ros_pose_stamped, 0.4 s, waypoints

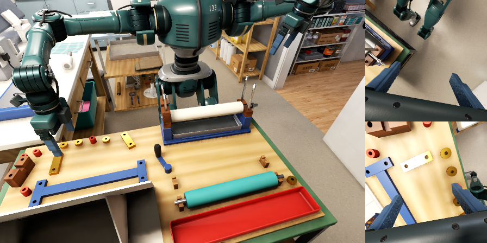R 441 -519 114, -1 -5 -100, -99 17 0, 95. L 318 263 277, -23 -12 -97, -45 89 0, 94. Base. Camera 934 -265 548, -73 18 -66, 25 97 -1
right_pose: {position: {x: 0.4408, y: -0.5191, z: 0.1140}, orientation: {x: 0.645, y: -0.764, z: 0.015, w: 0.019}}
right_gripper: {position: 0.0946}
left_pose: {position: {x: 0.3180, y: 0.2633, z: 0.2768}, orientation: {x: 0.231, y: -0.965, z: 0.030, w: 0.124}}
left_gripper: {position: 0.0944}
base: {forward: 0.0000, left: 0.0000, turn_left: 0.000}

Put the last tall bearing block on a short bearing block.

right_pose: {position: {x: 0.4648, y: -0.6696, z: 0.0892}, orientation: {x: 0.608, y: -0.764, z: 0.135, w: 0.168}}
left_pose: {position: {x: 0.3180, y: 0.2633, z: 0.2768}, orientation: {x: 0.230, y: -0.965, z: 0.030, w: 0.125}}
base: {forward: 0.0000, left: 0.0001, turn_left: 0.000}
